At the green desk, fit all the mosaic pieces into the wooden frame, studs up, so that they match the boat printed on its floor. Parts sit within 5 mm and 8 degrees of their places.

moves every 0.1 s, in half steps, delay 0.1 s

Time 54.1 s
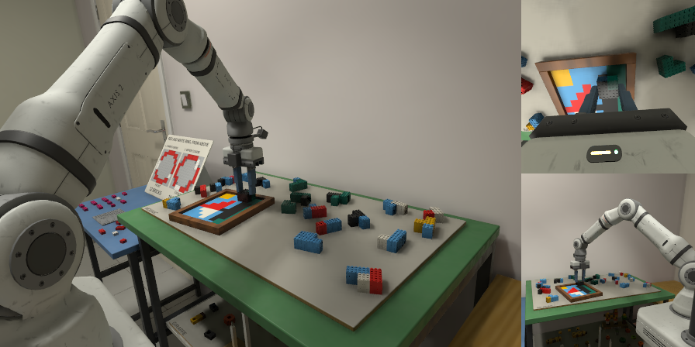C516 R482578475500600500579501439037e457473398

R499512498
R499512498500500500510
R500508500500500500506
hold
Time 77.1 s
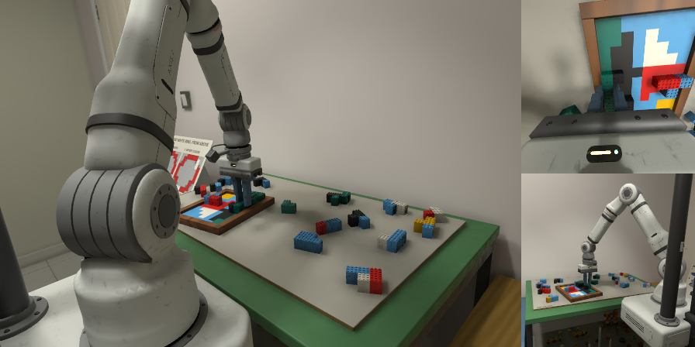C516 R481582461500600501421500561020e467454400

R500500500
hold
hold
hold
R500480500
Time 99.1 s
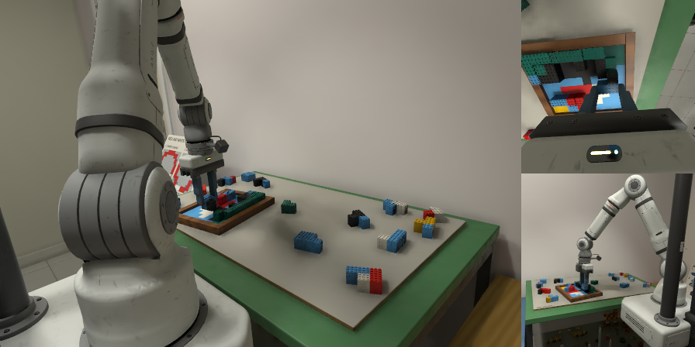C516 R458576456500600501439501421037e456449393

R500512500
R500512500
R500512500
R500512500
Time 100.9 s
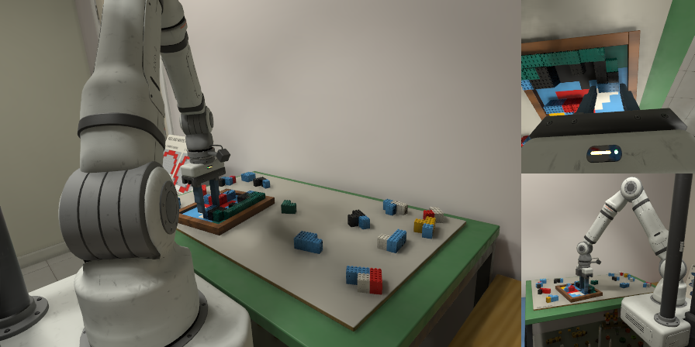C516 R458581456500600501439501421042e456451397

R467470526500498500488
R445482544
R431490555498498501500
R423494561500496500500
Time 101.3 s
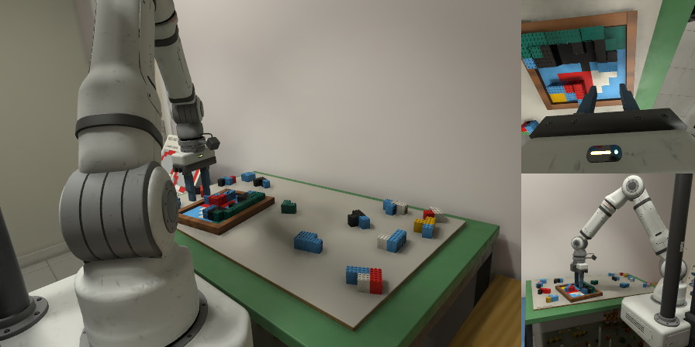C516 R450574463500600501439501420037e453450395

R420498564
R419500565501496502500
R420502564
R425506560
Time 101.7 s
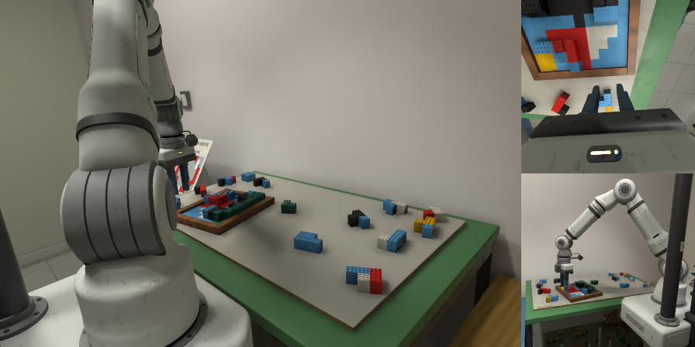C516 R436574474500600500441501419030e446455403

R431512555500498500500
R447518542
R464522529
R483516514
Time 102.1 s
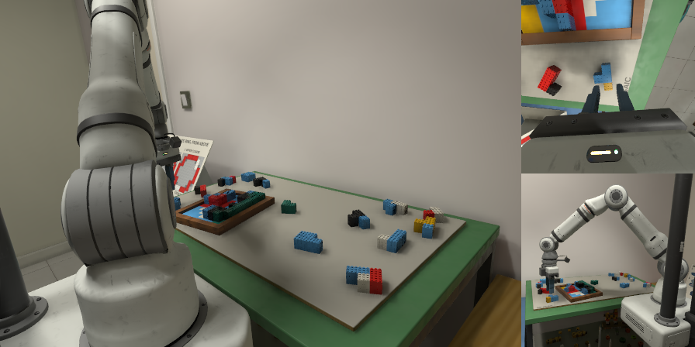C516 R421577486500600500442500418030e439463412

hold
hold
R502498499
hold
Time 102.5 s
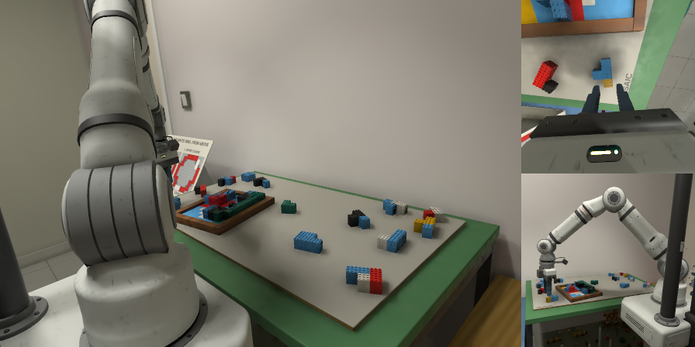C516 R420578487500600500442500418030e438465414

hold
R500514500
R500528500500498500500
R500534500
R500528500
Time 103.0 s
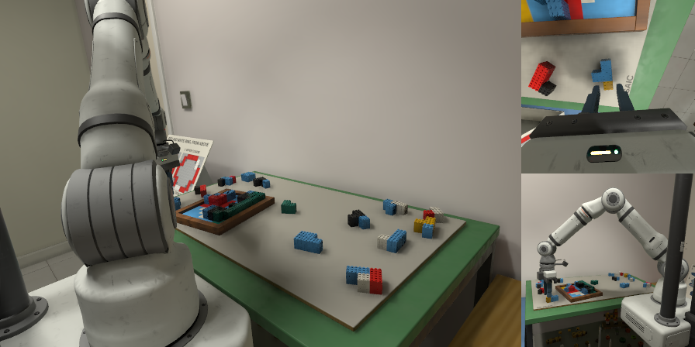C516 R420582487500600500443500418030e438466415

R500518497
R500508500500500500480
hold
R500500500
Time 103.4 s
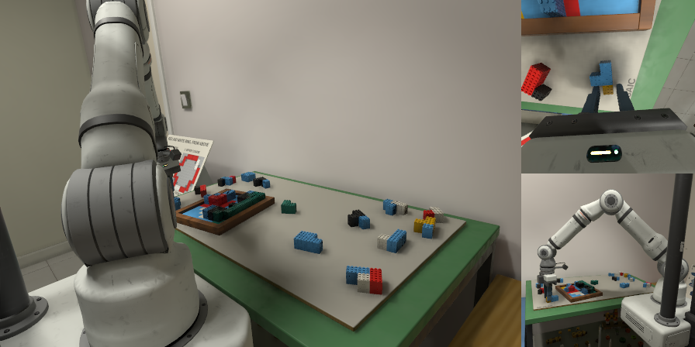C516 R420585487500600500443500418030e437468416

hold
hold
hold
R500496500
R500476500
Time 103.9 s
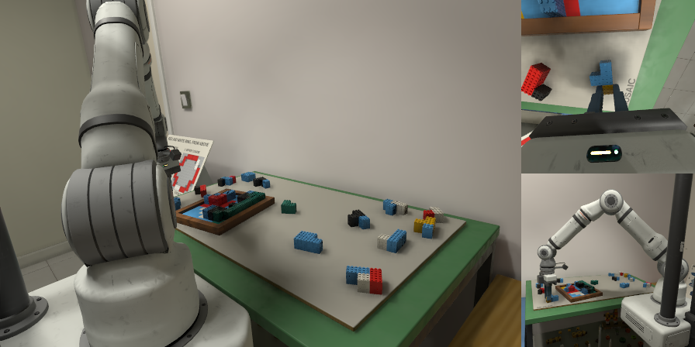C516 R420585487500600500443500418018e437468416

R501454502501504502500
R515440503501516502500
R531444503500532500500
R550458508499552498500
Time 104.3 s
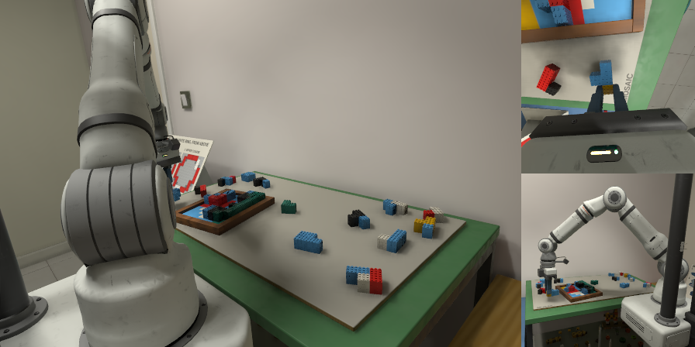C516 R421578487499600501440500420018e439465413

R563472508499568498500
R572486509500578500500
R573494511500580500500
R574500513500580500500
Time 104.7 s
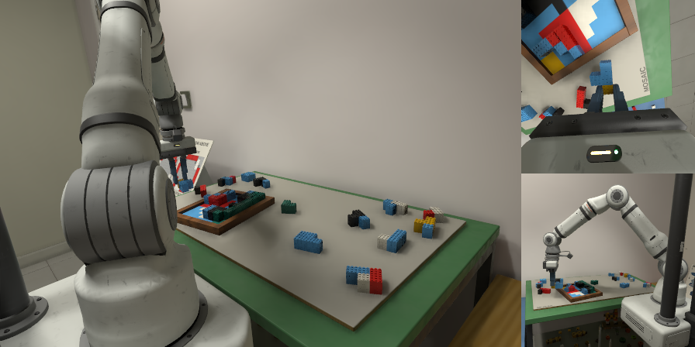C516 R435571489500600501408500461018e445462411

R574500513500580500500
R574500510500580500500
R573502511500580500500
R568506512499576498500
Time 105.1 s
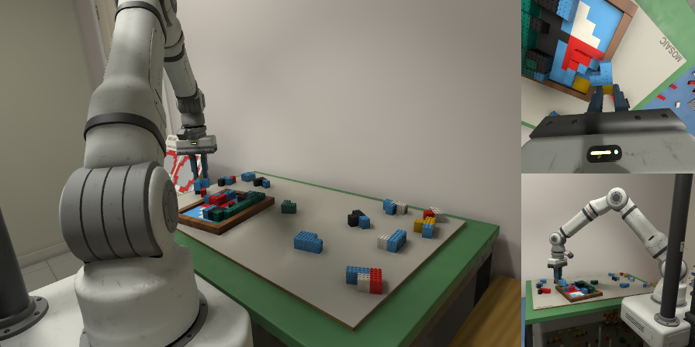C516 R450571491499600501401499516018e452462412

R562510510499568498500
R548516505500554500500
R532518502502536499500
R517514502502518499500
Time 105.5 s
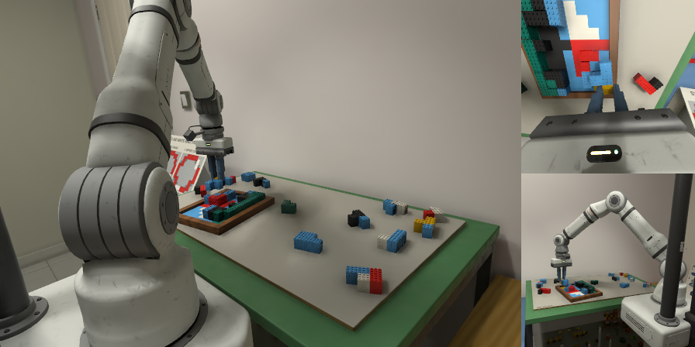C516 R461574493500600501418499557018e458464415

hold
hold
hold
R500502500
R500506500
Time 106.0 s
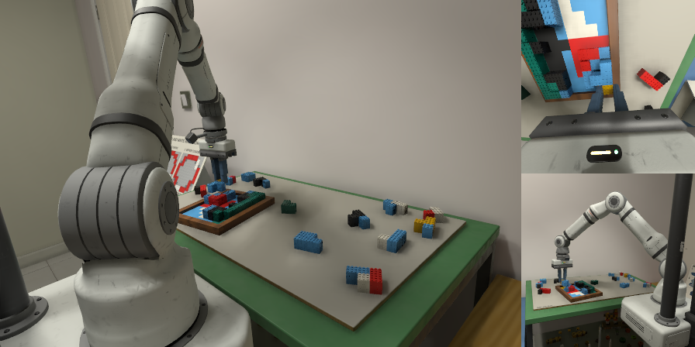C516 R463575494500600501421499561018e458465415

R502510499
R500510497
R500512497
R500512500
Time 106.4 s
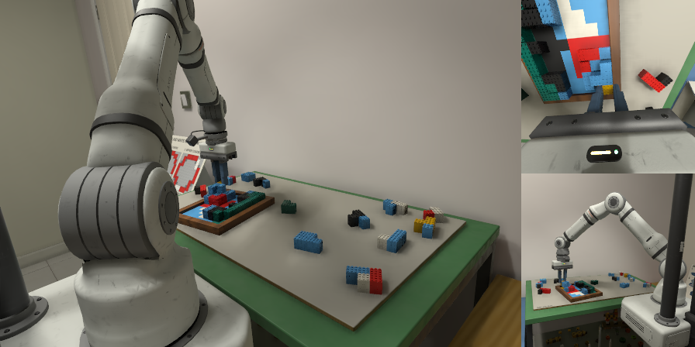C516 R463577493500600501421499561018e459466416

R500512500
R500512500
R500512497
R502512499
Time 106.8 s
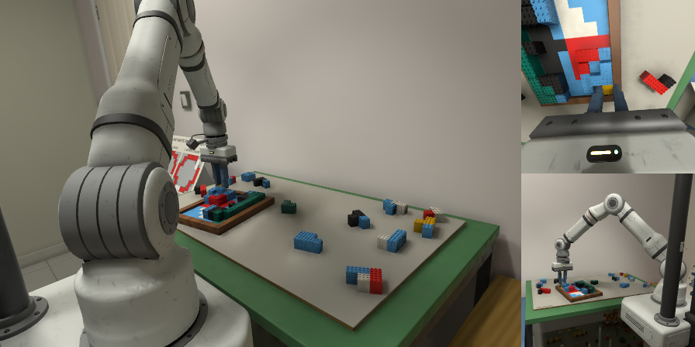C516 R463579493500600501421499561018e459467417

R500510500
R500510500
R498508501500500500510
R500504500500500500505
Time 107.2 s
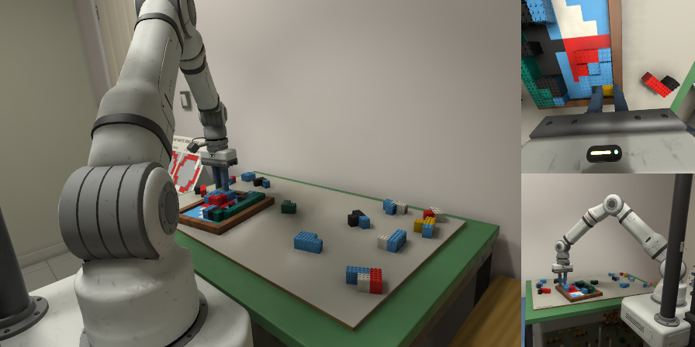C516 R463582493500600501421500561018e459468418

hold
R500500500
hold
hold
hold
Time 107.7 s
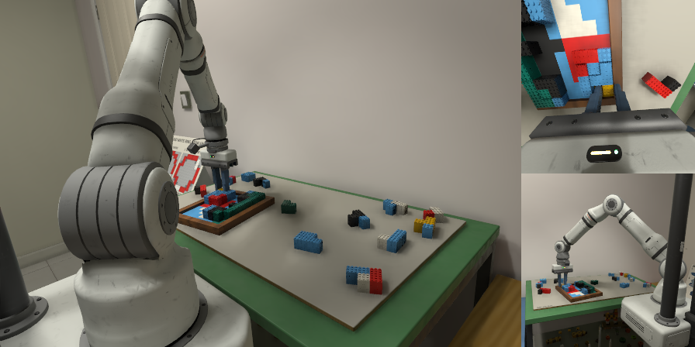C516 R463582493500600501421500561023e459468418

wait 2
R500480500
R503462500500498500500
R517458512500484500500
R535472528498468501508
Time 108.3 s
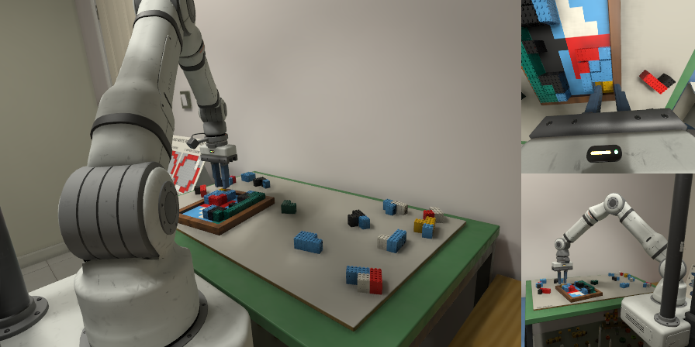C516 R463577493500600501420499559023e459467417

R559484548498446501500
R574490561500430500500
R584494566502422499500
R585500568500420500500
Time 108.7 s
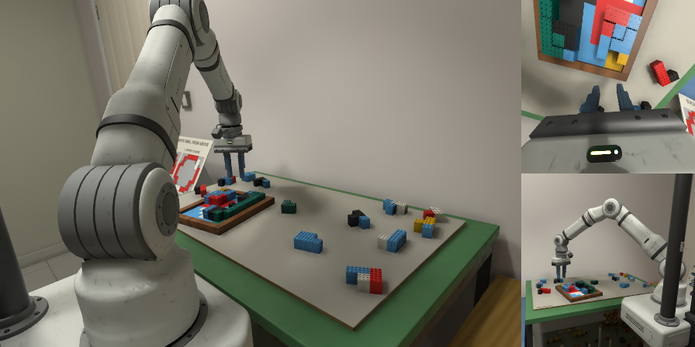C516 R474574502500600500405500530031e464471420

R581506566500424500500
R575512558502430499500
R556518545502446499500
R538522531502462499500
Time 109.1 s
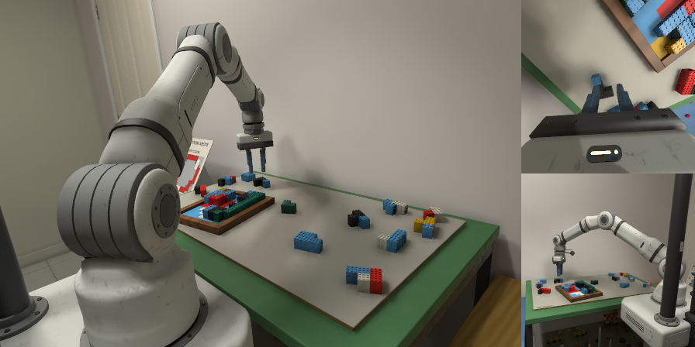C516 R492575516500600500404500472031e472485429

R518516516500480500500
hold
hold
hold
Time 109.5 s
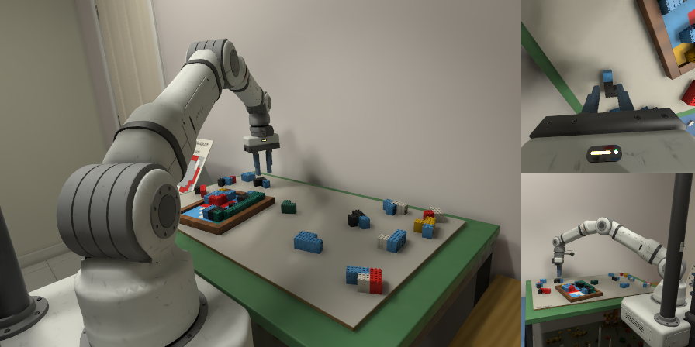C516 R495578519500600500408500460031e475492432

R500514500
R500528500
R500534500
R500528500
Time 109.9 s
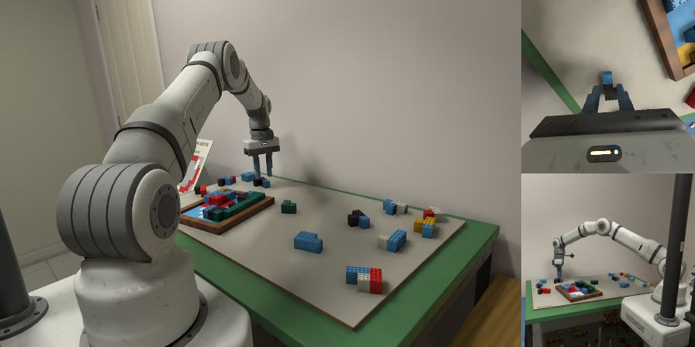C516 R495582519500600500408500460031e475493433

R500516500
R499508498502500499480
hold
hold
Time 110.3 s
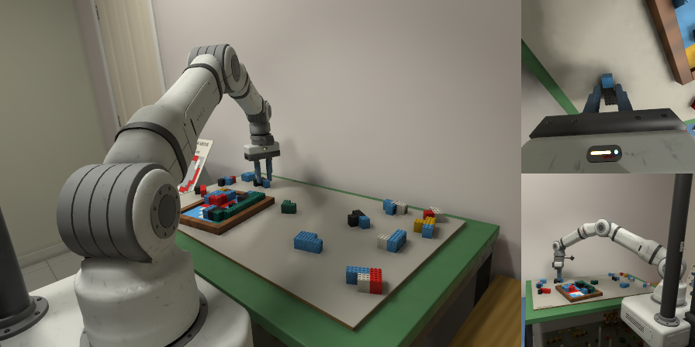C516 R495585519500600501408501460022e476495433

hold
R500496500
R500476500
R499452498500502500500
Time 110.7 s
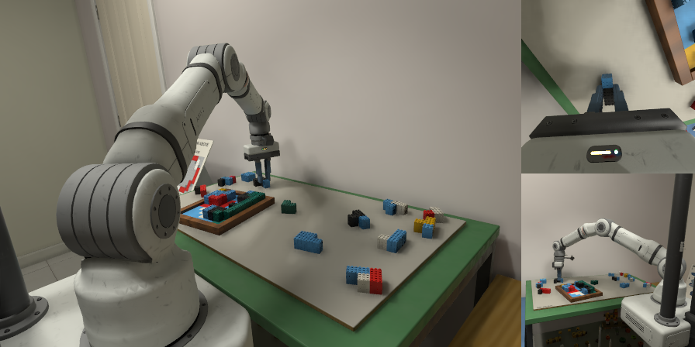C516 R495585519500600501408501460018e475494433

R497440490500516500500
R490446478500532500500
R484458464498550501500
R479470455498564501500
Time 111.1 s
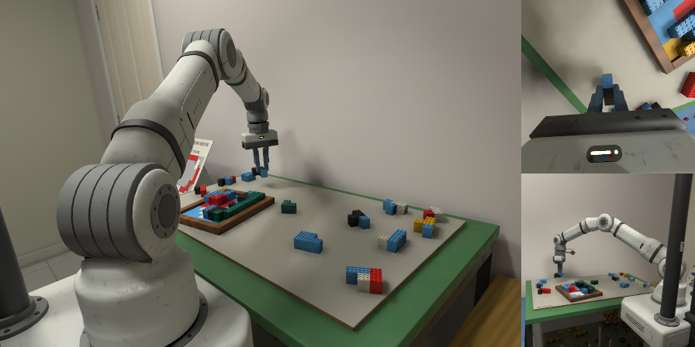C516 R494574516500600501403501475018e474488430

R479484448500572500500
R478494446499576498500
R476498445498578501500
R476500448498578501500
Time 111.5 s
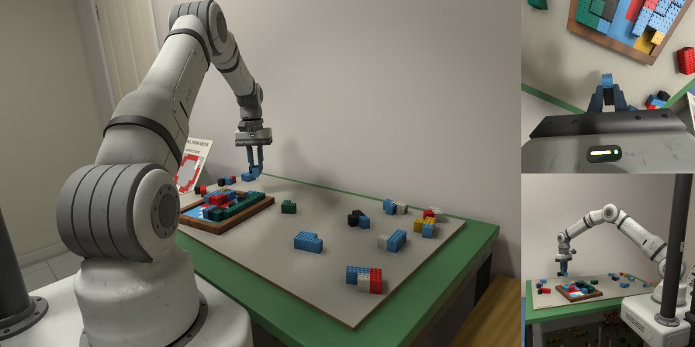C516 R489571506501600501403500526018e472476423

R476500448500576500500
R476498448500576500500
R476498448500576500500
R478498446498578501500
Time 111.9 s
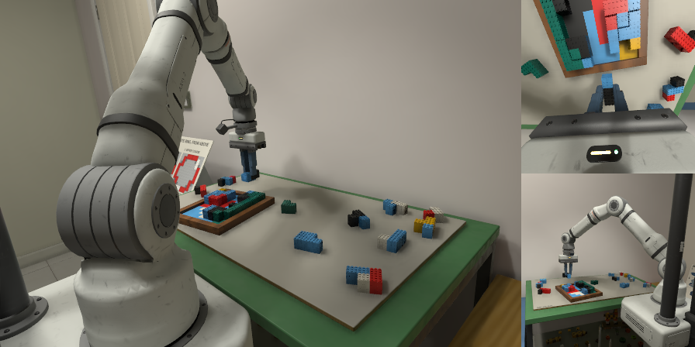C516 R485571495500600501431500572018e469468416

R478500446498578501500
R476500448500578500500
R476498448499576498500
R476498448500576500500
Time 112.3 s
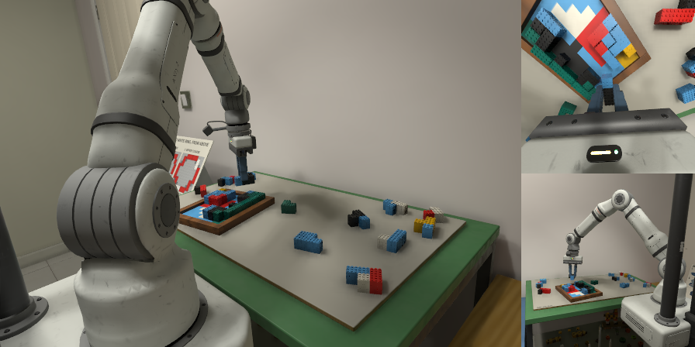C516 R480571484500600501478499598018e467461409

R478500446500576500500
R478502446500576500500
R477504449500574500500
R479510455500566500500
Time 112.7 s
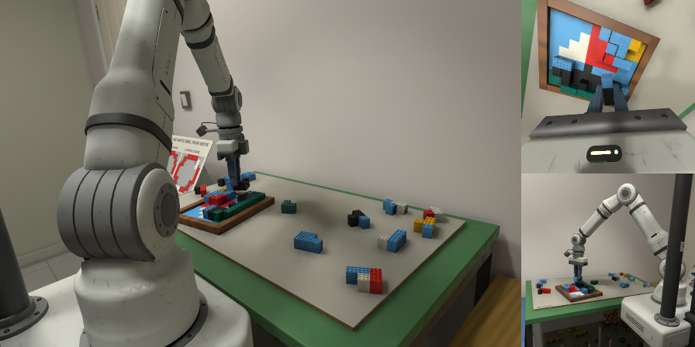C516 R475571473500600501531499595018e464455402

R485516466500550500500
R490518478500534500500
R494514489500518500500
hold
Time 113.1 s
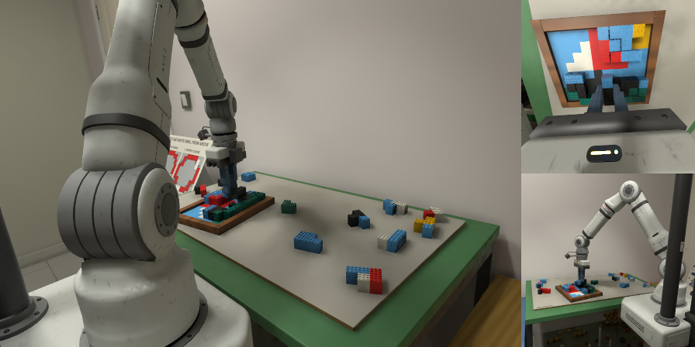C516 R472575467500600501560499580018e463453399

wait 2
R502502499
R502506499
R502510499
R500510500
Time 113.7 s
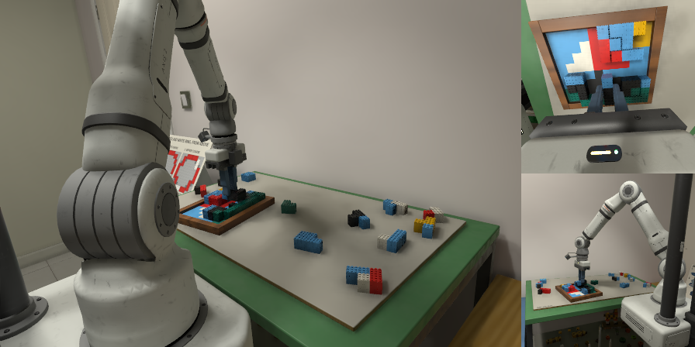C516 R472575467500600501561499579018e463453400

R500510500
R500510500
R500514500
R500514500
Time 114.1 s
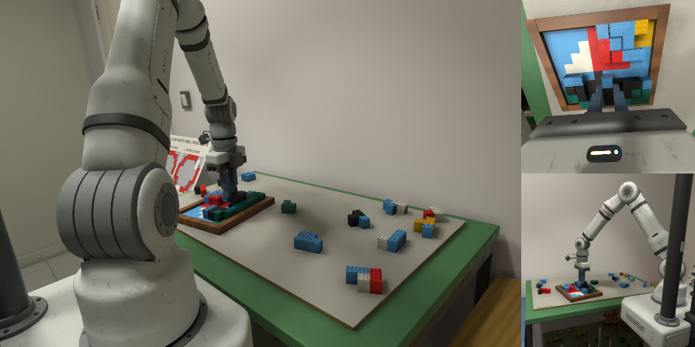C516 R472577467500600501561499579018e463454401

R500512500
R500512500
R500512500
R502510499
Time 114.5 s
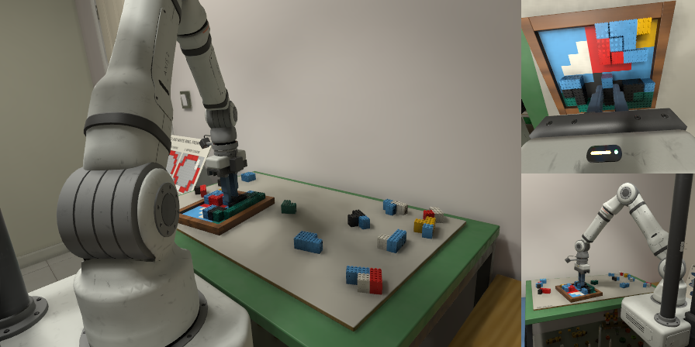C516 R472580467500600501561499579018e463455402

R502508499500500500510
R500504500500500500505
hold
hold
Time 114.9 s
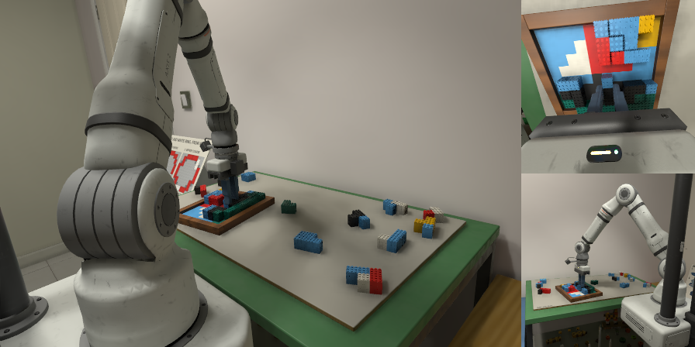C516 R472582467500600501561499579018e463456404

hold
hold
R500482500
R503464498
R520460497500496500500
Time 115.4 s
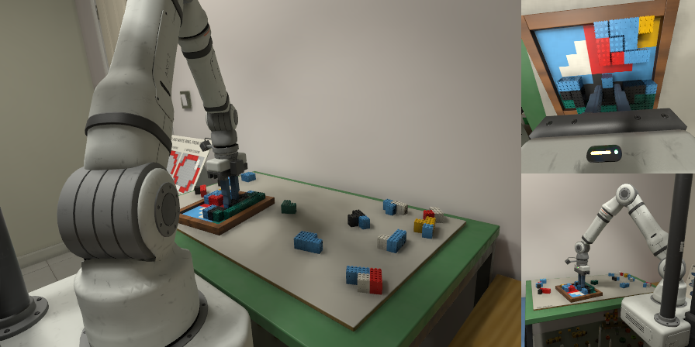C516 R472581467500600501561499579023e463455403

R541472493500490500527
R566482493500484500500
R582488491500478500500
R592492488500476500500
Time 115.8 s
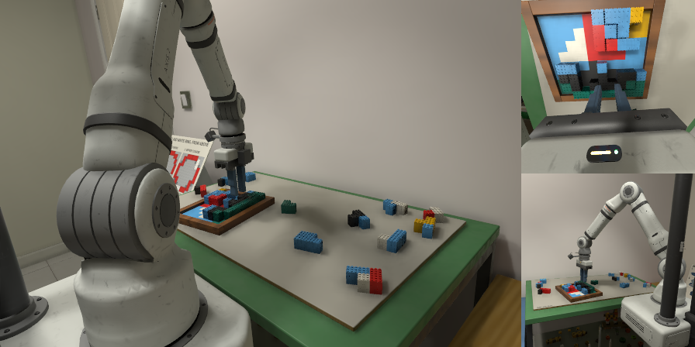C516 R480575466500600501556499583028e466453399

R597500487499474498500
R592506488499476498500
R584512489500478500500
R565518492500484500500
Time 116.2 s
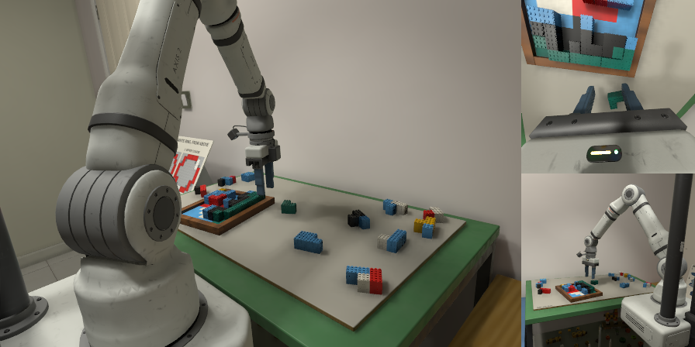C516 R499574463500600501540499592050e475454398

R543522493500490500500
R522514498499494498500
hold
hold
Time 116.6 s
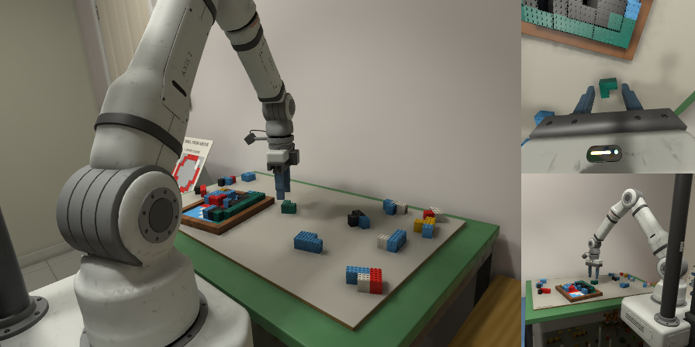C516 R509578462500600500532500595050e480456400

hold
R500516500
R500530500
R499534498500498500500
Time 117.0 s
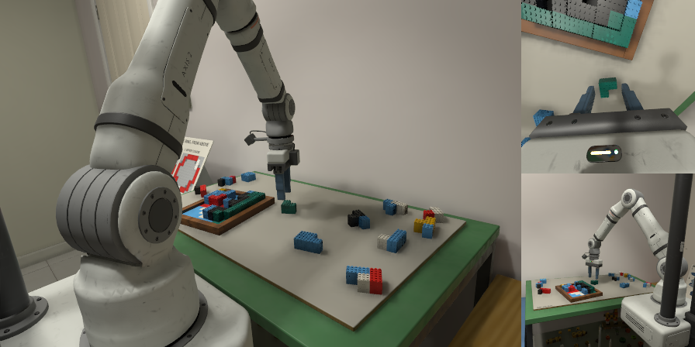C516 R509579462500600500532500595050e480457400

R500526500
R499516498
R500508500500500500480
hold
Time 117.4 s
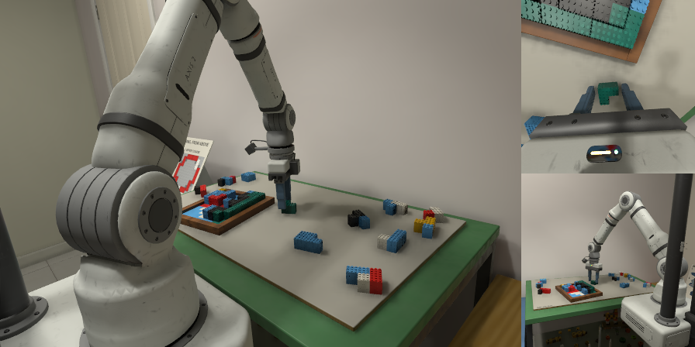C516 R509585462500600500531500595050e482459403

hold
hold
hold
hold
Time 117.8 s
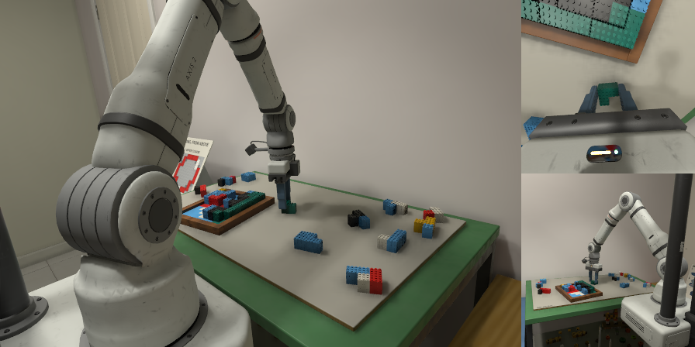C516 R509585462500600500531500595037e482460403

R500496500
R500476500502500499490
R497454500502498499500
R480442491500486500500
R459446481498470501500
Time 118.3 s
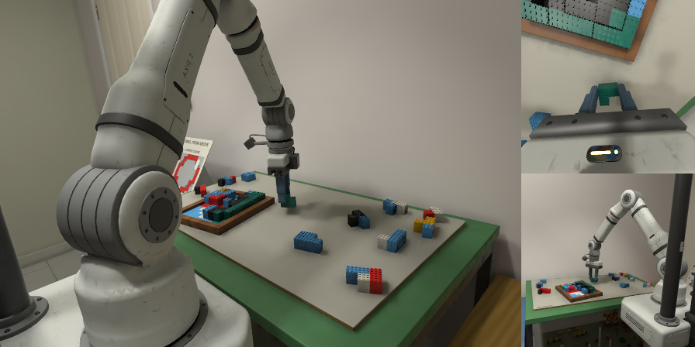C516 R509579462501600501530499595037e481457401

R436458472498452501500
R419470462500438500500
R409484457500428500500
R405494455498426501500
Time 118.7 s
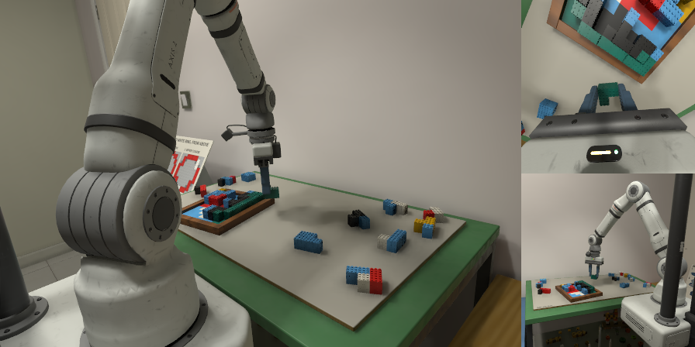C516 R495571456501600501494499600037e473450392

R405500458498426501500
R405502458498428501500
R411506459501430502500
R420510461501436502500
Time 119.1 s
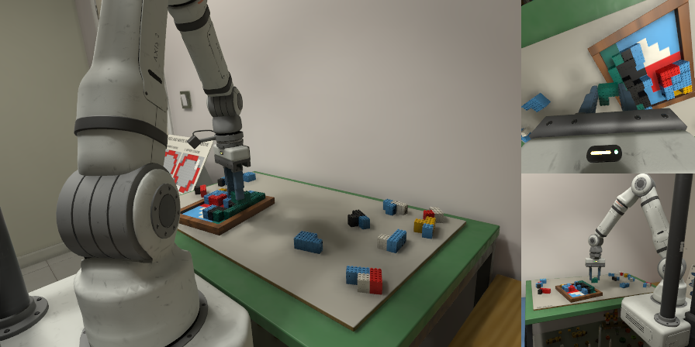C516 R475571447501600501445500583037e464445385

R439516472498452501500
R458518482498468501500
R480514491498484501500
hold
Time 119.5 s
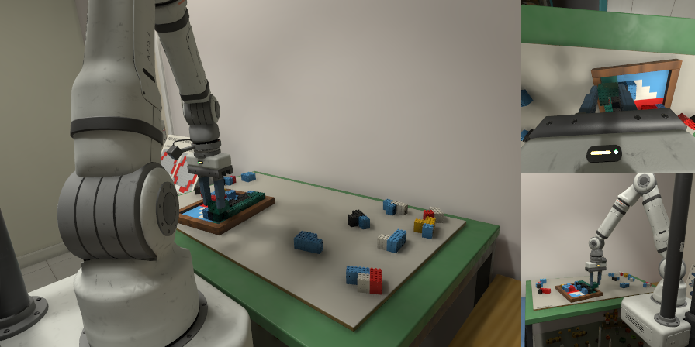C516 R464575442500600501421500562037e459444383

hold
R500500500
hold
R500504500502500499500
R500508500
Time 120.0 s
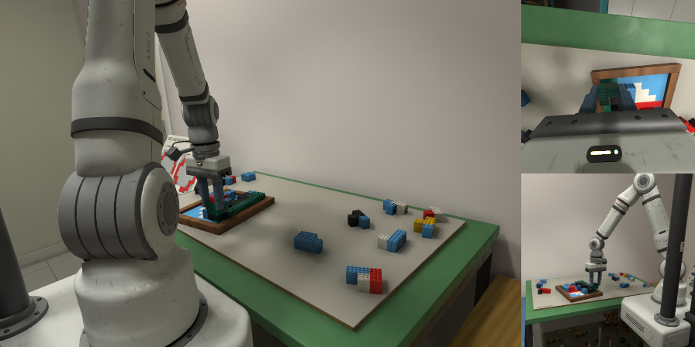C516 R464575442500600500421500561037e458444383

R498512501
R498512501
R500510500
R500510500
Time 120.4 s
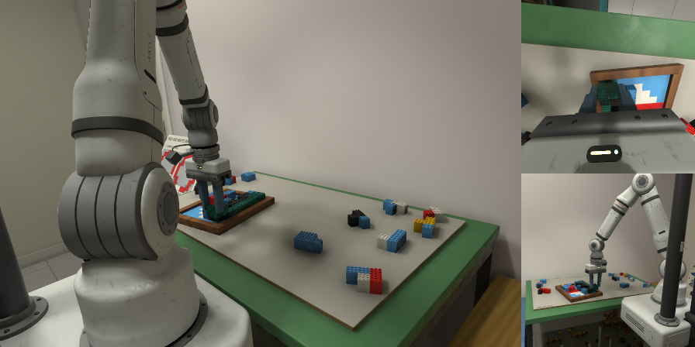C516 R463577442500600501421500561037e458445385

R500512500
R498512501
R500512500
R500510500
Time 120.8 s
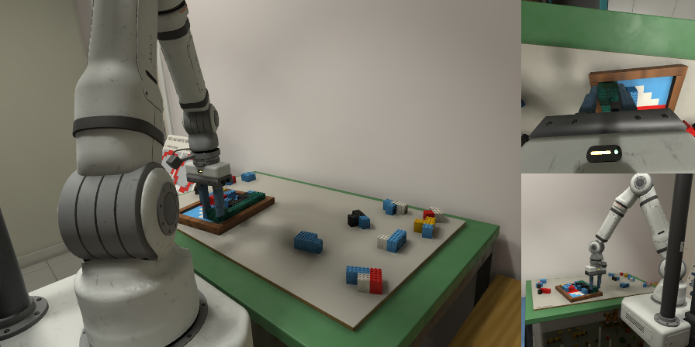C516 R463580442500600501421500561037e458446387

R500512500
R500512500500498500510
R500508500500498500505
R500502500500500500500
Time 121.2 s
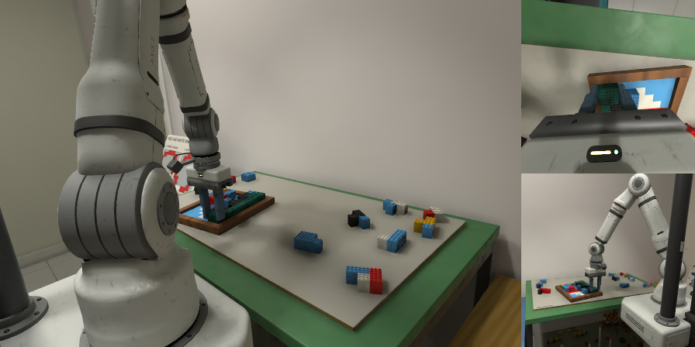C516 R463582442500600501421500561037e459447389

hold
hold
hold
R500480500
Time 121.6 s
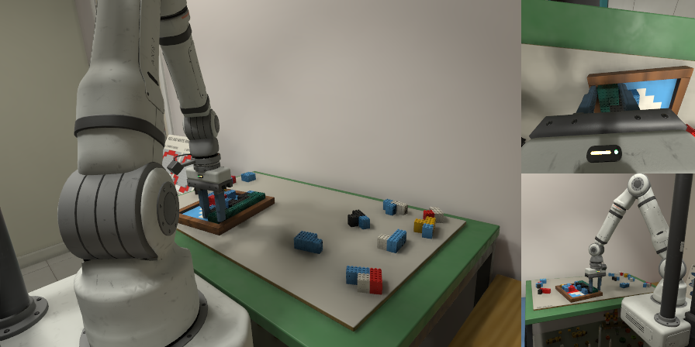C516 R463582442500600501421500561042e459447389

R504462499
R521460491
R543472481500502500508
R570482469
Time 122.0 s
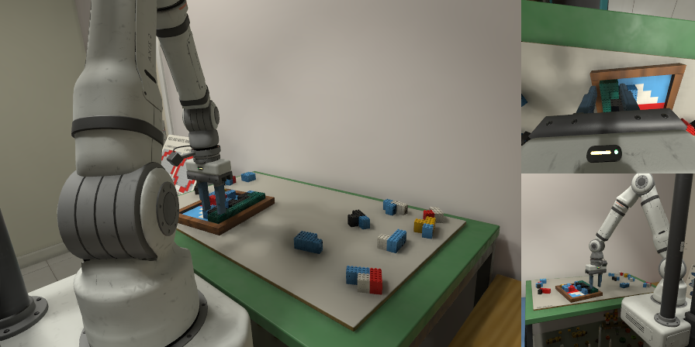C516 R465577441500600501421500561042e459444384

R590488462
R602494454500502500500
R605498455
R606500454499504498500
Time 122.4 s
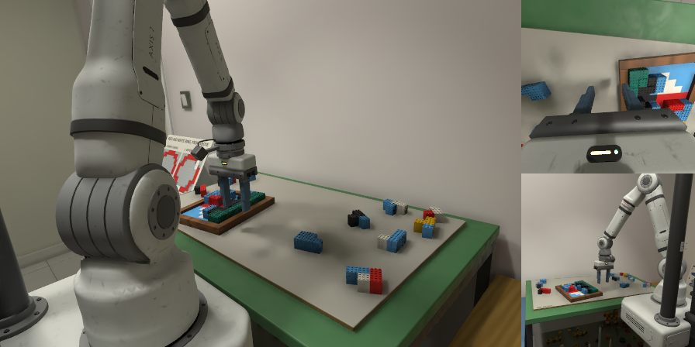C516 R482574434500600501421499562050e465442378

R606500454
R606500454499502498500
R606500454499502498500
R606500454
